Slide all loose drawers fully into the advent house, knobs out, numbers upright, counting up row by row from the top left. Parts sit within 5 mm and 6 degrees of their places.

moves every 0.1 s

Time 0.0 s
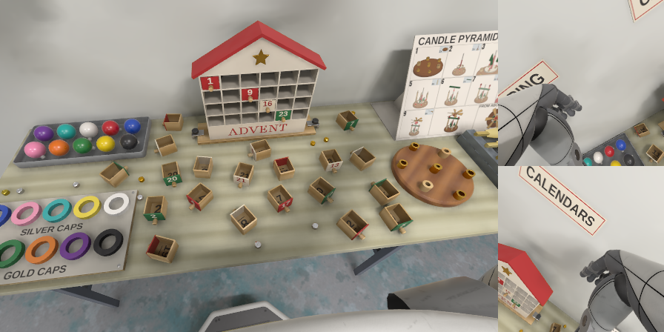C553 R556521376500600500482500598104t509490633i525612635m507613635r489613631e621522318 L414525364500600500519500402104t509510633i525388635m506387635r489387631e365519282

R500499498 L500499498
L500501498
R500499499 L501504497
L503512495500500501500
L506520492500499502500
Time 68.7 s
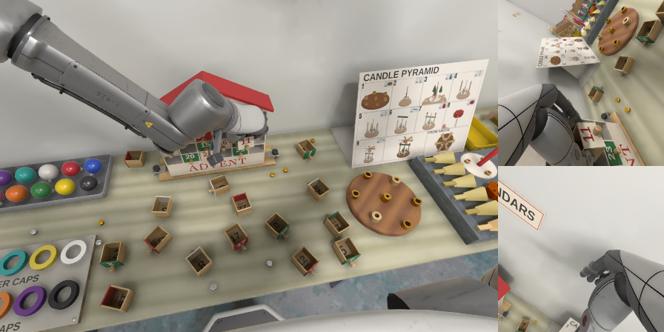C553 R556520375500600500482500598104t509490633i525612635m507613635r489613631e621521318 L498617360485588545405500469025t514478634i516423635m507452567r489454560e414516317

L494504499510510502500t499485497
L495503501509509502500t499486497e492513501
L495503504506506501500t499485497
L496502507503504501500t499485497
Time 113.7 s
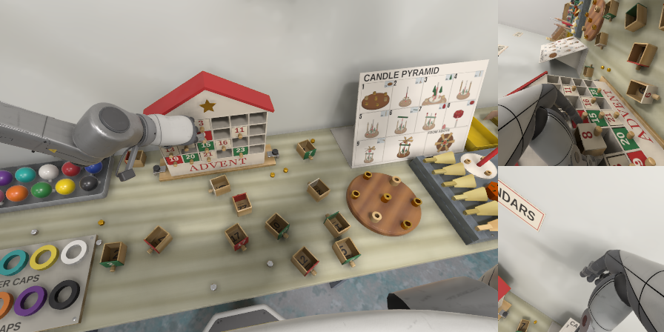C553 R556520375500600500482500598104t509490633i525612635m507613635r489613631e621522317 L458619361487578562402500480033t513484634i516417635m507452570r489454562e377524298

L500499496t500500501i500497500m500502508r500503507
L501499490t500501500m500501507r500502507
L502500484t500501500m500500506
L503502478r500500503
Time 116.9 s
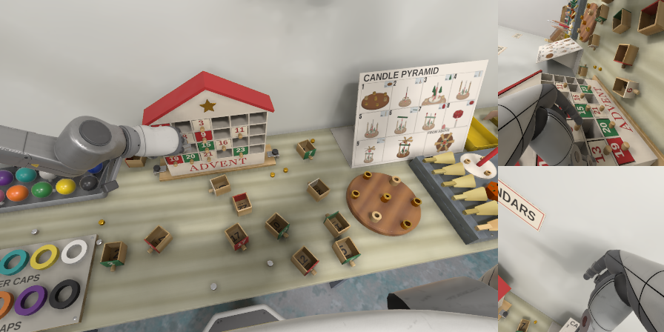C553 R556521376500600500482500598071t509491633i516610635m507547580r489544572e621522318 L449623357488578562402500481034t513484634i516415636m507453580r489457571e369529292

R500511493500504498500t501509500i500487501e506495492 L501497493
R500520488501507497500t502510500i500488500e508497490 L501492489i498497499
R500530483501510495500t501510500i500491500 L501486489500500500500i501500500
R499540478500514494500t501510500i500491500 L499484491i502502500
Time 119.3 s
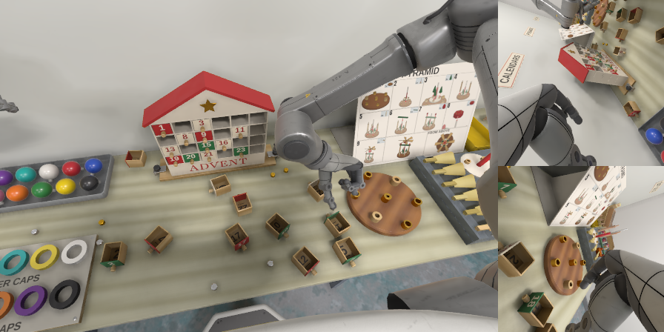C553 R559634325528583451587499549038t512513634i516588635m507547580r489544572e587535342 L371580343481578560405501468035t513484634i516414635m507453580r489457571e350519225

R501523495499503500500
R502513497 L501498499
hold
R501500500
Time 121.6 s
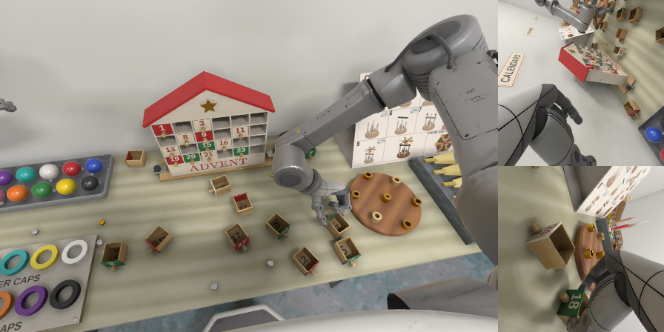C553 R560658324526583451588500547026t514521634i516578636m507547580r489544572e582554344 L371580343480578559405501468035t513484634i516414635m507453580r489457571e350519225

Rt500509498i501487497m500500496r500500497
Rt500513498i501487497r500500497
Rt501516497i501487497m500500497r500500497
Rt501516497i502487497m500500497r500500497
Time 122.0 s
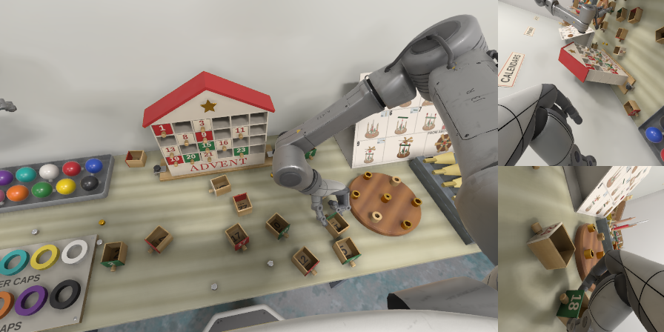C553 R559658324526583451588500547025t514520634i516576635m507547576r489544568e582554344 L371580343480578559405501468035t513484634i516414635m507453580r489457571e350519225

Rt501515497m500500497r500500497
Rt501515497i502486497m500500497r500500497
Rt500514498m500500497r500501497
R501498499t500514498m500500497r500501497
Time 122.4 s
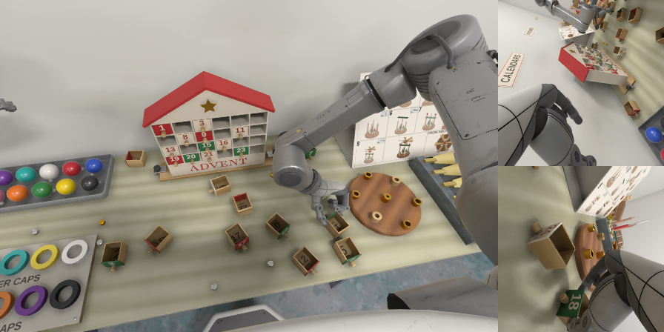C553 R559658324526583451588500547025t514520634i517576635m507547572r489544564e582554344 L371580344480578559405501468035t513484634i516414635m507453580r489457571e350518225

R501492499t500514498m500500497r500501497
R501484500500499500500t501515497m500501497r500501497
R498477501500495500500t501515497
R495473502501491500500t501515497r500501499
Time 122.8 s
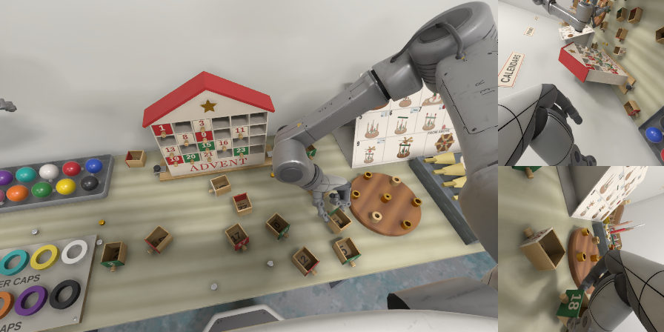C553 R559652325527583452587500550025t514521634i517576635m507548569r489545561e582550344 L371580343480578559405501468035t513484634i516414635m507453580r489457571e350519225

R491474503501485500500t501514498m500501499r500501499
R488479505501480501500t501514498
R485485506501475501500t501514498
R483489507501472501500t501515497
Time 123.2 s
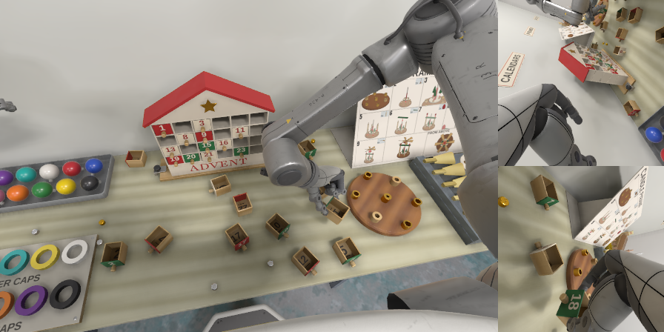C553 R554643328540584464567500575026t514520634i517576635m507549568r489546560e576542346 L371580344480578559405501468035t513484634i516414635m507453580r489457571e350519225

R482491507501470501500t501515497
R482493508501470501500t501515497
R481493508501470502500t501514498
R481492509500471502500t501514498
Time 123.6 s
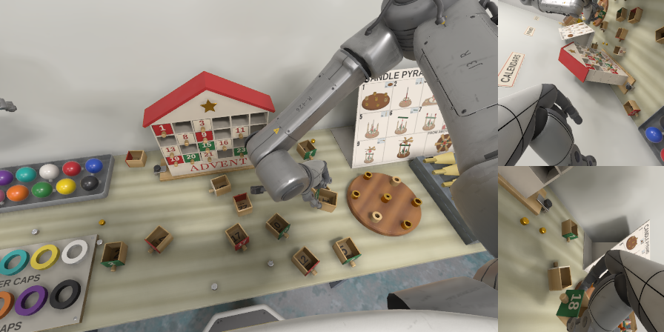C553 R546640332550585484529500596026t514521634i517576635m507549568r489546560e566537347 L372580344480578559405501468035t513484634i516414635m507453580r489457571e350518225

R480492509500471502500t501514498
R479492510500471502500t501515497
R479491511501470502500t501515497
R479491511500470503500t501515497
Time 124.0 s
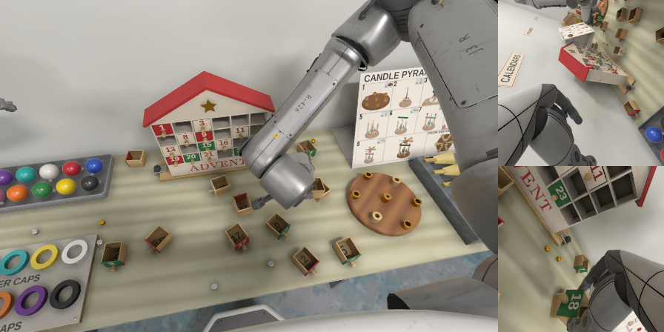C553 R537637338550586506488500599026t514521634i517576635m507549568r489546560e560529346 L372580344480578559405501468035t513484634i516414635m507453580r489457571e350518225

R478491511500470503500t501514497
R478491512500471502500t501514497
R478491512500471502500t501514498
R479491512499471502500t501514498
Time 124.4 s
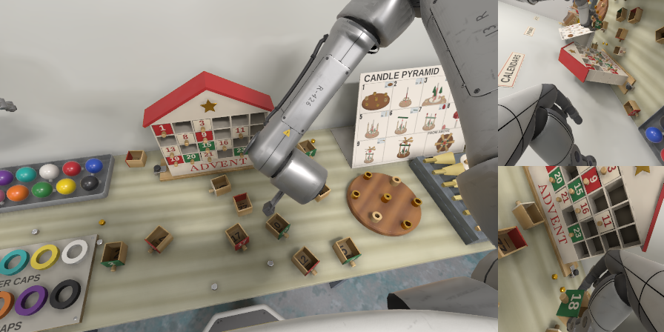C553 R527634344541588525448501586026t514521634i517576635m507549568r489546560e559520344 L372580344480578559405501468035t513484634i516414635m507453580r489457571e350518225

R481491511499471502500t501514498
R483491510498470502500t501515497e521480491
R485493509498470502500t501515497e541491493
R487493509498471502500t501515497e554501492
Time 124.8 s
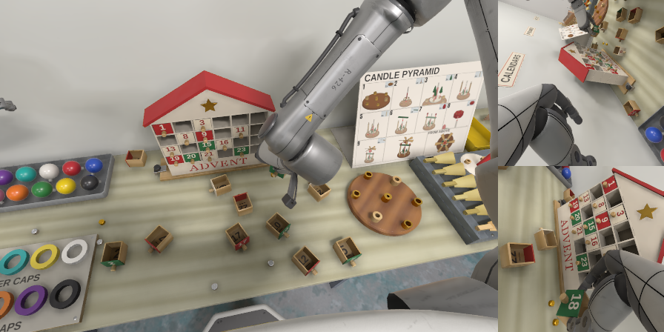C553 R519630349527589537417502556026t514521634i517576635m507549568r489546560e567513342 L372580344481578560405501468035t513484634i516414635m507453580r489457571e351519225

R490494509498471502500t501514498e557506490
R492495507498471502500t501514498e552506489
R494496506498470502500t501514498e544505488
R495496505498470502500t501515497e534503489
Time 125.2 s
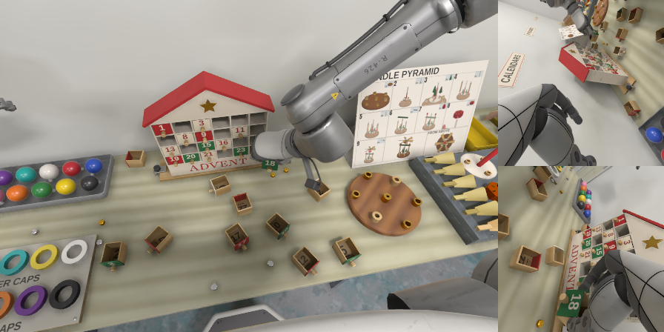C553 R514629352509590543402502517026t514521634i517576635m507549568r489546560e587514337 L371580344481578560405501468035t513484634i516414635m507453580r489457571e350518225

R497497505497471502500t501515497e520498491
R497497506497473501500t501515497e505492495
R498498507498476501500t501514497e492491499
R498498508498481501500t501514497e485489501
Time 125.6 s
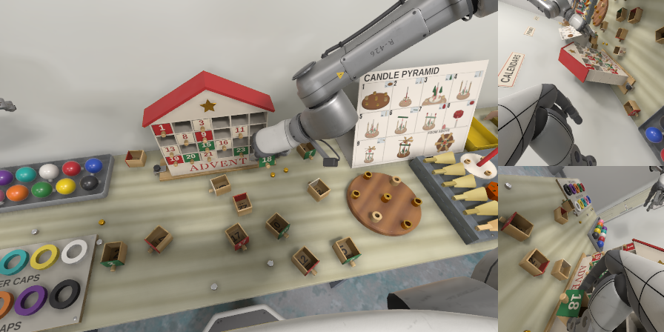C553 R512628354492591541402501480026t514521634i517576635m507549568r489546560e590512335 L371580344480578559405501468035t513484634i516414635m507453580r489457571e350519225

R498498509498486500500t501514497
R499499509499491500500t501514498
R500499506t501514498
Rt501514498
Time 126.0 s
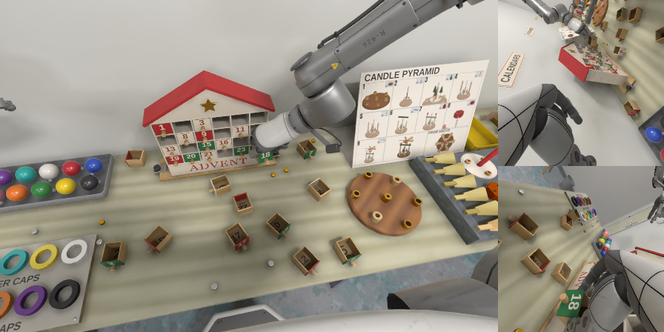C553 R511627357488591539405500469026t514521634i517576635m507549568r489546560e586508335 L372580343480578559405501468035t513484634i516414635m507453580r489457571e350518225

Rt501515497
Rt501515497
Rt501515497
R500499502t501514498
R499499505t501514498
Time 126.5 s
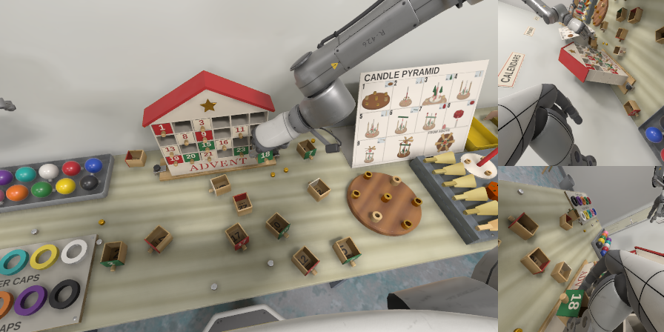C553 R511627358488591539405500470026t514521634i517576635m507549568r489546560e585508335 L371580343480578559405501468035t513484634i516414635m507453580r489457571e350518225

R499499508t501514498
R499499509t501515497
R500499508t501515497
R500499505t501515497
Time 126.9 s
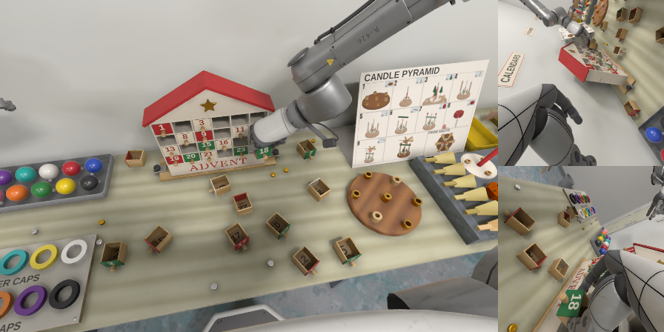C553 R510627361488592538405500470026t514521634i517576635m507549568r489546560e583508336 L371580343480578559405501468035t513484634i516414635m507453580r489457571e350518225

R501498503501501500500t501514497
R502497502502502500500t501514497
R500499500504504501500t501514498
R498502499507507503500t501514498
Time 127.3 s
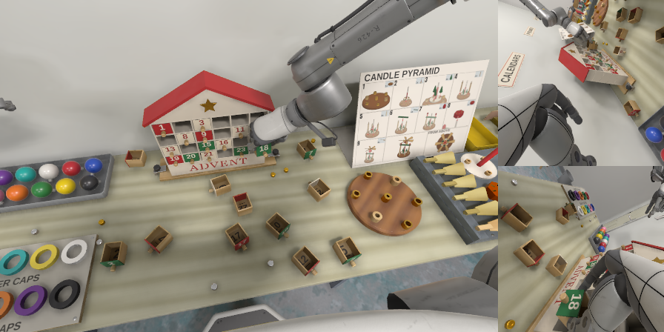C553 R510627363489590541404501473026t514521634i517576635m507549568r489546560e585508336 L372580343481578559405501468035t513484634i516414635m507453580r489457571e350518225

R497504499510510503500t501515498e531532501
R497503501510510503500t501515497e530538501
R498502504508508502500t501515497
R497502506505505502500t501515497i501487497
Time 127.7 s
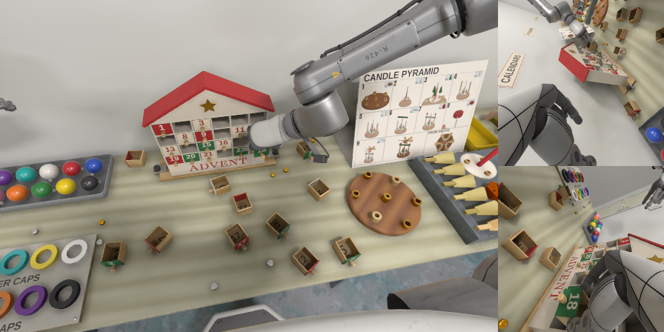C553 R508628364492584553401500485026t514520634i517576635m507549568r489546560e595521336 L371580344480578560405501468035t513484634i516414635m507453580r489457571e350519225

R497501509503502501500t501514497
R497501511t501515497
R498500512t501515497
R499500510t502515498
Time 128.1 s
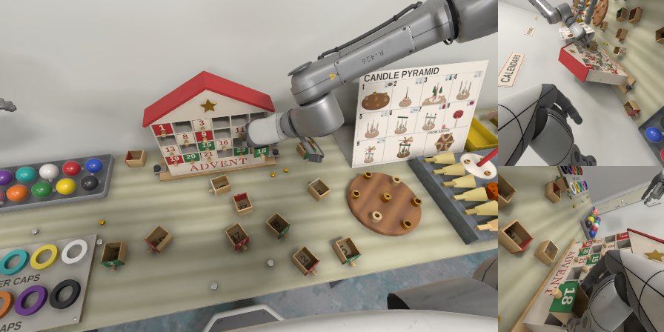C553 R507629368493583555401500487026t514520634i517576635m507549568r489546560e595523337 L371580344480578559405501468035t513484634i516414635m507453580r489457571e350519225

R500500507
hold
hold
hold
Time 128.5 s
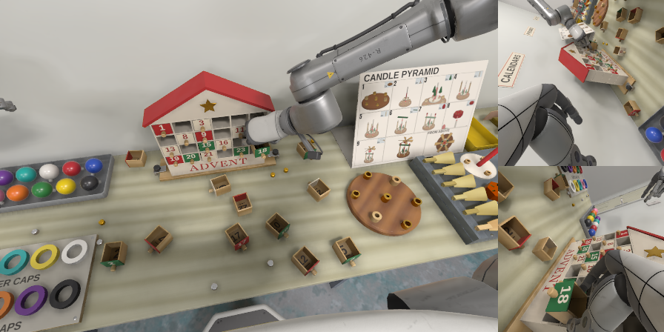C553 R507629370493583555401500487026t514520634i517575635m507549568r489546560e594523337 L371580344480578560405501468035t513484634i516414635m507453580r489457571e350519225

R502499495
R503499490
R503500484
R504499481
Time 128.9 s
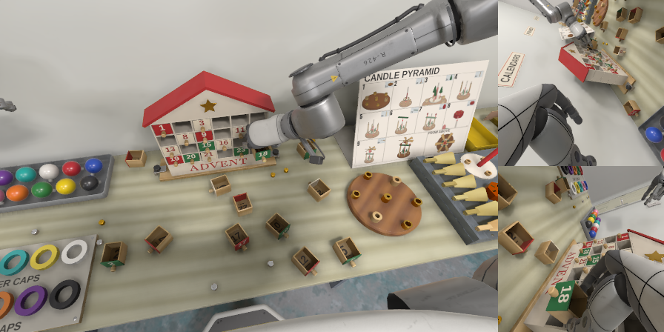C553 R507629365493583555401500487026t514520634i517576635m507549568r489546560e596524336 L371580343481578559405501468035t513484634i516414635m507453580r489457571e350518225

R504499482
R504499486
R503500492
hold
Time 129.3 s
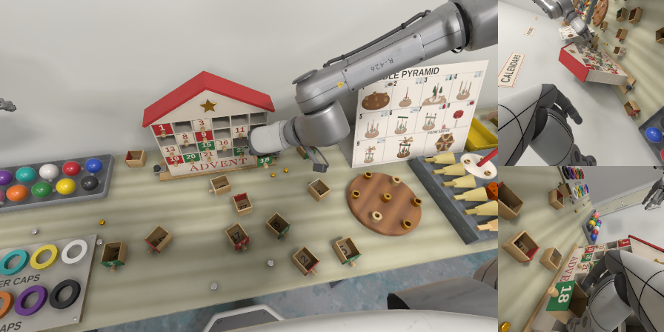C553 R508629361493583555401500487026t514520634i517576635m507549568r489546560e599525336 L371580344480578559405501468035t513484634i516414635m507453580r489457571e350518225

hold
hold
R503496497
R505494494499500500500
R511500490
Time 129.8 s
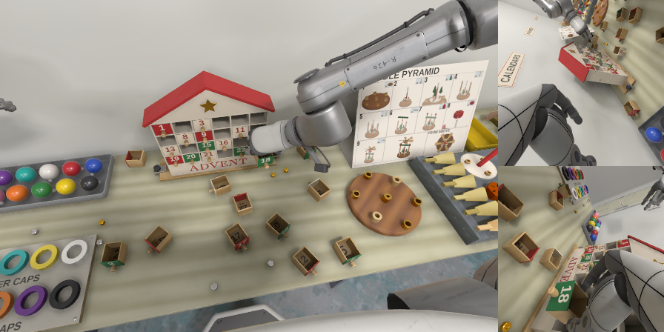C553 R509628360493583555401500487026t514520634i517576635m507549568r489546560e600524335 L371580343480578559405501468035t513484634i516414635m507453580r489457571e350518225

R517508487498500501500
R524518484498500501500
R529524481497500501500
R531526480497500501500e530526485
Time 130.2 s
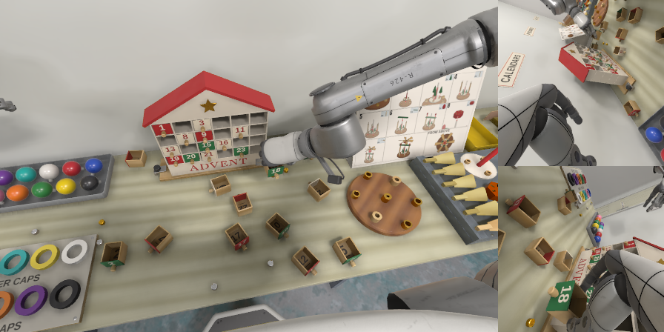C553 R518634354492585552401499487026t514520634i517576635m507549568r489546560e608530331 L371580344481578559405501468035t513484634i516414635m507453580r489457571e350518225

R530525481497500501500e530525483
R524525483497500501500
R518526487498500501500
R511529492
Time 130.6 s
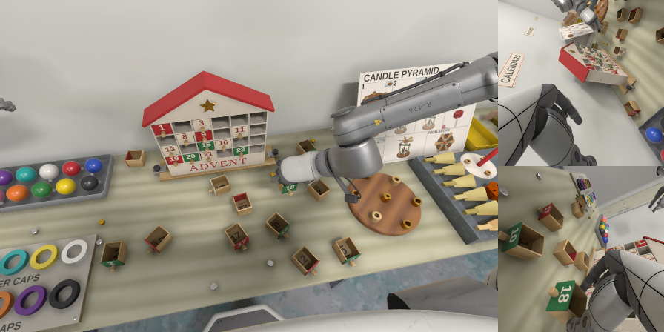C553 R527645347491587549401497487026t514520634i517576635m507549568r489546560e618540325 L371580344480578560405501468035t513484634i516414635m507453580r489457571e350518225

R506531496
R503527498
R502519499
R501509499
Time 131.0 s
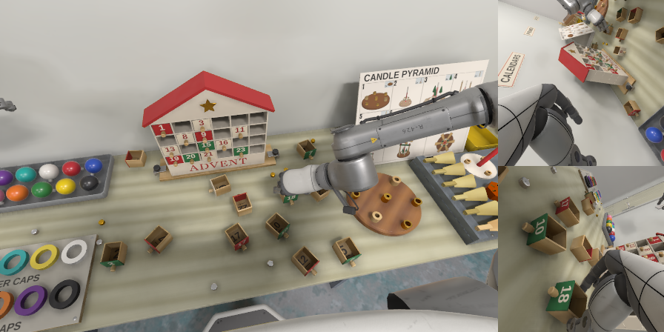C553 R529656346491587549401497487026t514520634i517576635m507549568r489546560e621552323 L371580344480578559405501468035t513484634i516414635m507453580r489457571e350518225

R500503499
hold
hold
Rt502512498i501490498
Rt500504500i500497500
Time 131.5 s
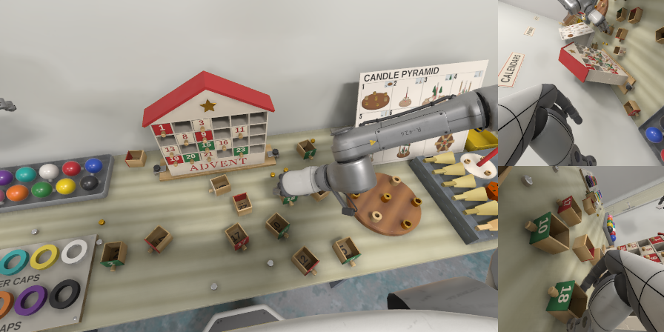C553 R529657346491587549401497487026t514520634i516576635m507549568r489546560e621553323 L371580344480578559405501468035t513484634i516414635m507453580r489457571e350518225

Rt500499500i500501500
hold
Rt500499500
Rt500499500i500501500
Rt499497500i500503500
R501499499t499496500i500504500
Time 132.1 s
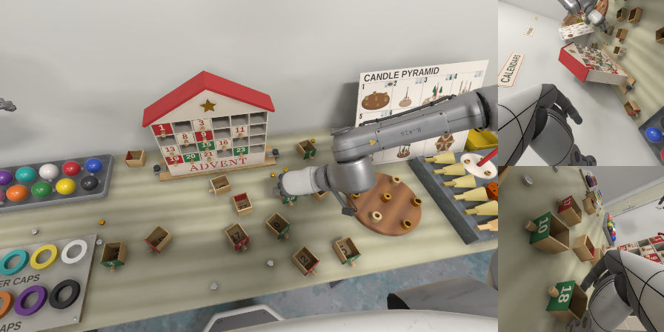C553 R529657346491587549401497487031t513517634i516579635m507549568r489546560e621553323 L371580344480578559405501468035t513484634i516414635m507453580r489457571e350518225

Rt499497500i500505500m500499502r500499502
Rt500501500i500504500m500498507r500499505
R501498499m500498508r500499507
R501492499m500499508r500499506
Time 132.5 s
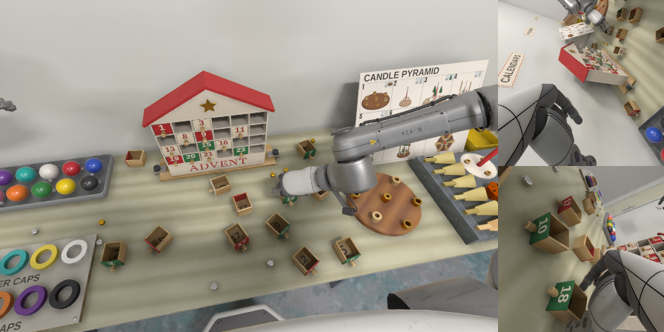C553 R529657346491587549401497487033t513516634i516584635m507547575r489545566e621553323 L371580344480578559405501468035t513484634i516414635m507453580r489457571e350518225

R501485499m500500506r500499505
R500476499499501500500r500499504
R500471499498503500500r500499503
R500473498497508500500
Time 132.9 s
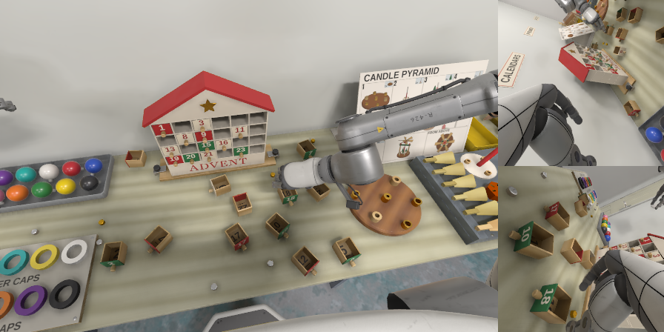C553 R529647346492587548401496490033t513517634i516584635m507547579r489544571e621545323 L371580344480578559405501468035t513484634i516414635m507453580r489457571e350518225

R500479496495514500500t500498500i500503500
R501485496493519500500t500497500i500504500m500500501r500500501
R501488496492523501500
R501491496491526502500
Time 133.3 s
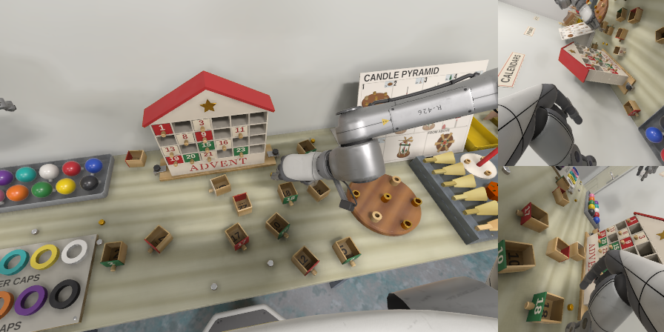C553 R529641345504592539402496519037t513514634i516588635m507547580r489544571e623544321 L371580344480578559405501468035t513484634i516414635m507453580r489457571e350518225

R501494495490527502500
R502495495490527503500
R502496495491527504500
R502496495492527505500
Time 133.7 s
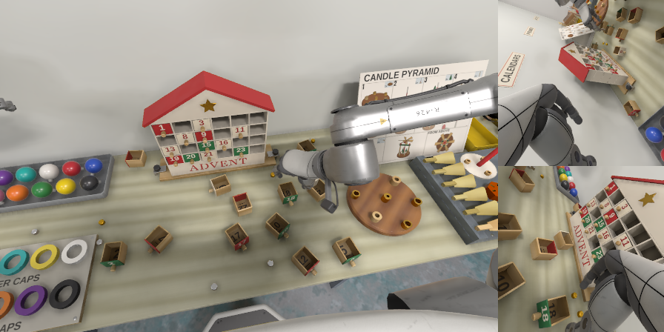C553 R530640343511596524414497551037t513514634i516588635m507547580r489544572e623550321 L371580344480578559405501468035t513484634i516414635m507453580r489457571e350518225

R502496495492527506500
R503496495493527507500
R504496495494527507500
R504496495494527508500
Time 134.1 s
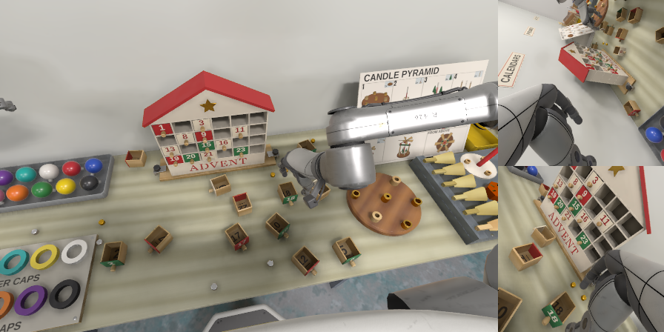C553 R531638340508599510440497580037t513514634i516588635m507547580r489544572e623555321 L371580344480578559405501468035t513484634i516414635m507453580r489457571e350518225

R504496494495527508500
R504496494496528509500
R503496494497527509500
R504497494497527510500
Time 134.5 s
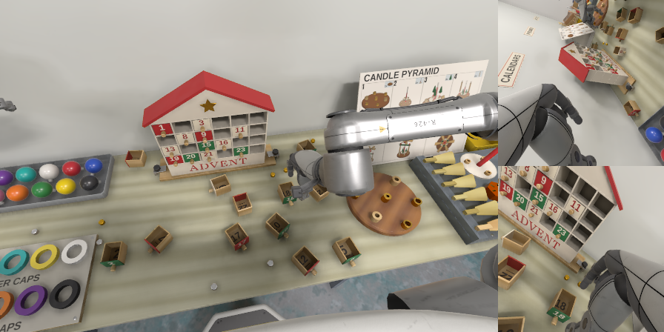C553 R532637338496600501480498598037t513514634i516588635m507547580r489544572e623561320 L371580344480578559405501468035t513484634i516414635m507453580r489457571e350518225

R504497493498527510500
R504497493500527510500
R504496493501527510500e494519501
R504497492502527510500e491521502
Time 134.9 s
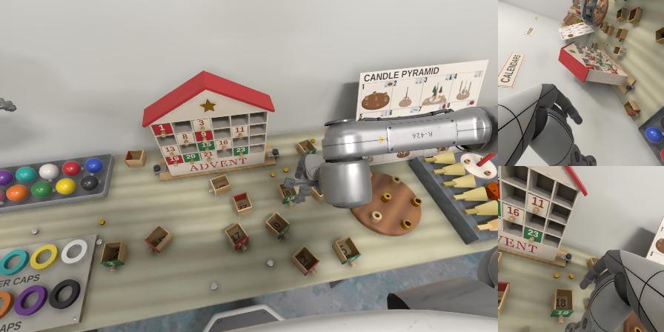C553 R533635335482598505519499598037t513514634i516588635m507547580r489544572e622569319 L371580344480578559405501468035t513484634i516414635m507453580r489457571e350518225

R503497492502527509500e487518507
R501498492502523508500e475490524
R501498493503520507500e459455544
R503497494503519505500e450446547
